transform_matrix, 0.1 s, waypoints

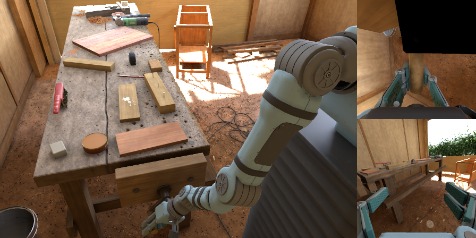R 355 -296 830, 76 64 -7, 63 -77 -11, 120. L 183 522 592, 18 57 -80, 0 -82 -58, 24. Camera -325 556 1449, 77 -21 -60, -25 -97 0
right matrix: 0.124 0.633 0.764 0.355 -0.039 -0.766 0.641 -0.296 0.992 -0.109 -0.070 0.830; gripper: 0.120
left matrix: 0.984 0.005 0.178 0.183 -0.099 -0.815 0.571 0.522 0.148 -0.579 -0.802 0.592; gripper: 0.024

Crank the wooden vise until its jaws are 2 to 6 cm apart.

right matrix: 0.123 0.633 0.764 0.355 -0.040 -0.766 0.641 -0.295 0.992 -0.109 -0.069 0.831
left matrix: 0.985 0.001 0.173 0.182 -0.099 -0.816 0.569 0.501 0.142 -0.578 -0.804 0.578; gripper: 0.018
